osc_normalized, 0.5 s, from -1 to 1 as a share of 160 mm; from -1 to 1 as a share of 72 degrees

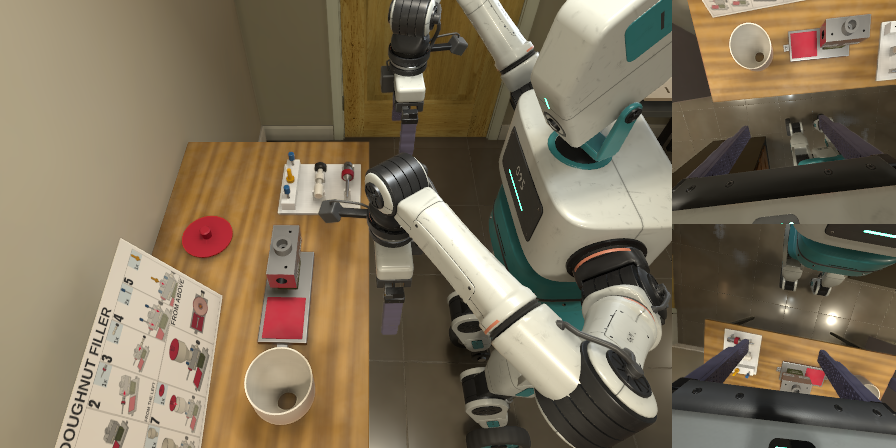R 346 -137 1199, 0 0 -100, 0 100 0, 128. L 397 189 1171, 0 0 -100, 0 -100 0, 128. Base. Camera 454 572 1864, 3 -60 -80, -100 1 -4

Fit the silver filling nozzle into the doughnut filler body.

[0.000, 0.000, 0.000, 0.000, 0.000, 0.000, -1.00, 0.000, 0.000, 0.000, 0.000, 0.000, 0.000, -1.00, 0.776, 0.009, 0.015]
